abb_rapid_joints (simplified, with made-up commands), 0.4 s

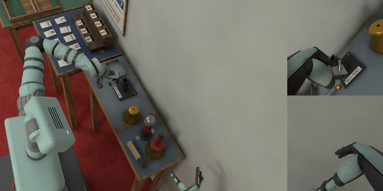R joints 42 87 -8 110 -83 39 -123, 542 -250 369, 20 93 -31, 98 -20 6, 81, tips 13 -10 103, 18 89 104, 3 90 105. L joints 35 94 -24 127 83 -75 79, 470 340 125, 1 0 -100, -100 -6 -1, 7, tips 13 -24 104, 13 -50 105, 5 -38 53. Torso joints 201. Base. Camera 167 -432 1416, 28 44 -85, 92 -36 12
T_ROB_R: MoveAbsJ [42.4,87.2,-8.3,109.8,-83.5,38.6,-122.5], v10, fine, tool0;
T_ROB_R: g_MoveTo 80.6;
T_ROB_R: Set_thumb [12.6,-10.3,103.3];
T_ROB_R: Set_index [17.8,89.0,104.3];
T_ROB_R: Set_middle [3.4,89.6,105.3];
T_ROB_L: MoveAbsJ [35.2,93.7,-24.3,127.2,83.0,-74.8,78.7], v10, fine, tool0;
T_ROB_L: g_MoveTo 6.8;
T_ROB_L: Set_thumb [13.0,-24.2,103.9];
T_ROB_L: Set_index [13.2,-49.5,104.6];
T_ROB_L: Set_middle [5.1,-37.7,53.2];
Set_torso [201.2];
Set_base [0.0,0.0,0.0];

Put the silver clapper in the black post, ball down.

T_ROB_R: MoveAbsJ [42.5,87.2,-8.4,109.8,-83.6,38.6,-122.5], v10, fine, tool0;
T_ROB_L: MoveAbsJ [26.2,100.1,-16.6,118.5,97.2,-52.5,64.2], v100, fine, tool0;
T_ROB_L: g_MoveTo 0.0;
T_ROB_L: Set_thumb [14.0,-38.1,99.7];
T_ROB_L: Set_index [15.2,-36.2,99.4];
T_ROB_L: Set_middle [5.0,-37.2,53.5];
